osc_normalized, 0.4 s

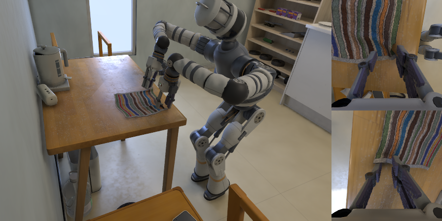R 422 -166 778, 39 18 -90, 88 22 42, 22. L 431 42 784, 5 -24 -97, -100 -8 -4, 43. Camera 873 902 1358, -40 -75 -53, -90 43 8

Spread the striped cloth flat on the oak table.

[-0.160, -0.176, 0.189, -0.002, 0.008, -0.002, 0.51, 0.010, 0.028, 0.108, 0.000, 0.000, 0.000, 0.23]
